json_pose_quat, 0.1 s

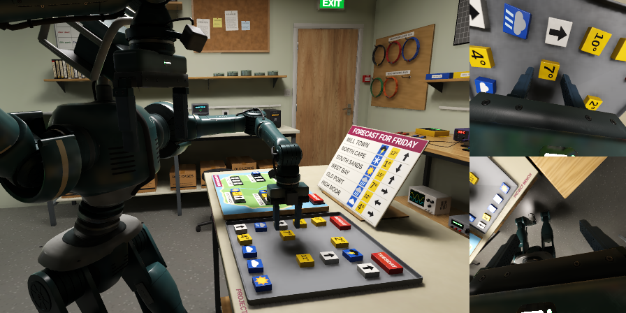R 358 -213 366, 0 0 -100, 0 -100 0, 110. L 454 218 45, 0 0 -100, 85 53 0, 50. Base. Camera 648 -583 433, -40 89 -22, 92 40 -2
{"right": {"position": [0.358, -0.213, 0.366], "rotation": [0.000, -1.000, 0.000, 0.000], "gripper": 0.110}, "left": {"position": [0.454, 0.218, 0.045], "rotation": [0.000, -0.487, -0.873, -0.002], "gripper": 0.050}, "base": [0.000, 0.000, 0.000]}

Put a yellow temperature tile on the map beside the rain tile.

{"left": {"position": [0.455, 0.218, 0.040], "rotation": [0.000, -0.485, -0.874, -0.002]}}
